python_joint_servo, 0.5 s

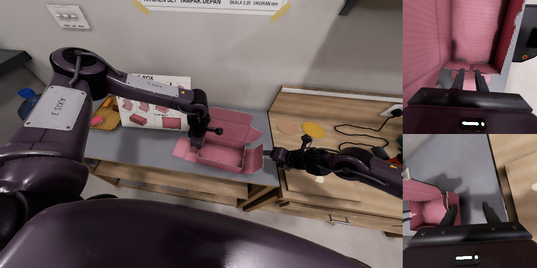R joints 95 76 -124 121 -29 -15 132, 465 -228 90, 45 32 -83, -6 -92 -39, 60. L joints 98 26 -119 101 -63 -2 71, 466 101 72, 8 0 -100, -100 4 -8, 25. Torso joints 753. Base. Head 13 54. Camera 125 14 654, 57 13 -81, 22 -98 0
right.servo_j([1.665, 1.320, -2.166, 2.114, -0.510, -0.255, 2.308])
right.gripper.move(0.060)
left.servo_j([1.702, 0.455, -2.070, 1.755, -1.092, -0.041, 1.236])
left.gripper.move(0.025)
torso.move(0.753)
base.move(0.000, 0.000, 0.000)
head.move(0.220, 0.949)

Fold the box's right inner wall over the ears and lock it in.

right.servo_j([1.537, 1.223, -2.151, 2.189, -0.260, -0.470, 2.324])
right.gripper.move(0.063)
left.servo_j([1.691, 0.451, -2.076, 1.745, -1.084, -0.043, 1.231])
left.gripper.move(0.026)
